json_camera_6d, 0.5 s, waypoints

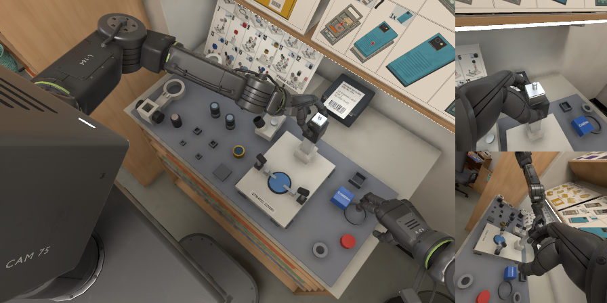R 274 133 600, -7 19 98, -43 -89 14, 42, tips 13 12 104, 20 67 105, 6 67 105, -9 34 55, -18 33 50. L 217 -64 770, 50 70 51, -67 69 -28, 36, tips 13 -15 104, 20 -63 106, 5 -63 105, -9 -35 48, -18 -34 43. Base. Camera 883, -5 -42 -91
{"right": {"position": [0.274, 0.133, 0.600], "rotation": [-0.900, 0.410, -0.146, -0.430, -0.891, 0.144], "gripper": 0.042, "thumb": [0.013, 0.012, 0.104], "index": [0.020, 0.067, 0.105], "middle": [0.006, 0.067, 0.105], "ring": [-0.009, 0.034, 0.055], "little": [-0.018, 0.033, 0.050]}, "left": {"position": [0.217, -0.064, 0.770], "rotation": [0.546, 0.202, -0.813, -0.669, 0.690, -0.278], "gripper": 0.036, "thumb": [0.013, -0.015, 0.104], "index": [0.020, -0.063, 0.106], "middle": [0.005, -0.063, 0.105], "ring": [-0.009, -0.035, 0.048], "little": [-0.018, -0.034, 0.043]}, "base": [0.000, 0.000, 0.000]}

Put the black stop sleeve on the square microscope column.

{"right": {"position": [0.275, 0.133, 0.600], "rotation": [-0.900, 0.410, -0.146, -0.430, -0.891, 0.145], "gripper": 0.042, "thumb": [0.013, 0.013, 0.104], "index": [0.020, 0.067, 0.105], "middle": [0.006, 0.067, 0.105], "ring": [-0.009, 0.034, 0.055], "little": [-0.018, 0.033, 0.050]}, "left": {"position": [0.220, -0.036, 0.832], "rotation": [0.532, 0.183, -0.827, -0.668, 0.691, -0.276], "gripper": 0.021, "thumb": [0.014, -0.038, 0.099], "index": [0.019, -0.052, 0.103], "middle": [0.005, -0.052, 0.102], "ring": [-0.008, -0.034, 0.048], "little": [-0.018, -0.034, 0.043]}, "base": [0.000, 0.000, 0.000]}
